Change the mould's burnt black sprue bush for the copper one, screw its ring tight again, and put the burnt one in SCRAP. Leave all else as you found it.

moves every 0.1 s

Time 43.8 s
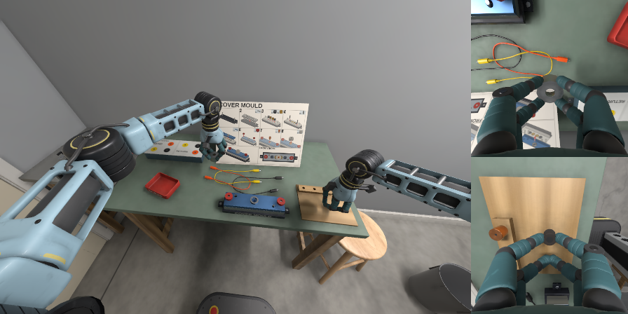C545 R589636323500600500490500401012t519486629i519515630m481505627r481495627e620557256 L477614367500600500401500514017t519517630i519484630m481485629r481516629e431557306

R500507499e498499504 Li504533480m504529483r504466479
Li504533480m504529483r504466479
R499502499 Li504533480m504529483r504466479
Li504533480m504529483r504466479
Li504533480m504529483r504466479
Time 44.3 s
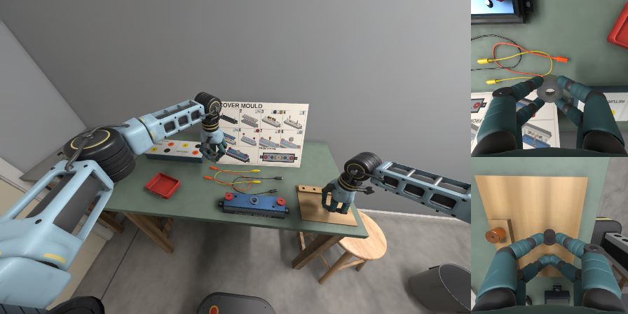C545 R589638323500600500490500401012t519486629i519515630m481505627r481495627e620558257 L477615367500600500401500514017t519517630i519484630m481485629r481516629e431557306

Li504533480m504529483r504466479
Li504533480m504529483r504466479
Li504533480m504529483r504466479
Rt500521491i501466479m500477485r500523485 Li504533480m504529483r504466479
R499499498t500507498i500487495m500492496r500508496 Li504533480m504529483r504466479
Rt500499500i500501500m500501500r500499500 Li504533480m504529483r504466479
R500498498t500497500i500503500m500503500r500497500 Li504533480m504529483r504466479
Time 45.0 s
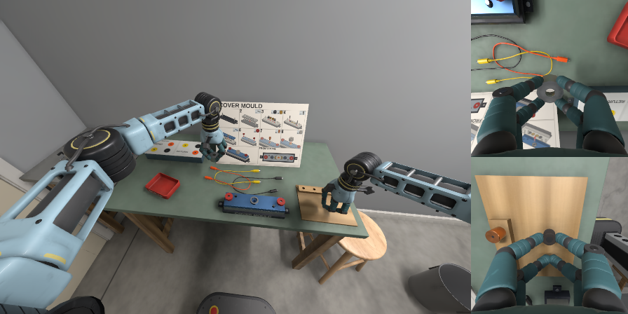C545 R589638323500600500490500401015t519485630i519516631m481506627r481494627e620558257 L477615367500600500401500514017t519517630i519484630m481485629r481516629e431557306

R500498499t500496500i500505500m500505500r500495500 Li504533480m504529483r504466479
R500496499t500482501i500517500m500521503r500479503 Li504533480m504529483r504466479
R499493499t500481500i500517500m500522503r500478503 Li504533480m504529483r504466479
R499486500t500488500i500513500m500520503r500480503 Li504533480m504529483r504466479
R500480504i500505500m500512501r500488501 Li504533480m504529483r504466479
